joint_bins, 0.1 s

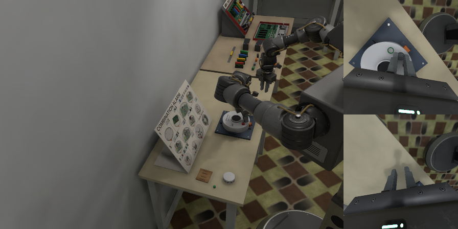R joints 95 24 -125 75 -59 12 53, 604 -274 106, 0 0 -100, -100 0 0, 22. L joints 84 -4 -113 67 -57 11 49, 529 -38 63, -9 -19 -98, -91 42 0, 17. Torso joints 804. Base. Camera -306 984 1227, 64 -41 -65, -60 -79 -9

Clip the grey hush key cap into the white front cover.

128 128 128 127 128 128 128 50 128 128 128 127 128 128 128 20 128 128 128 128
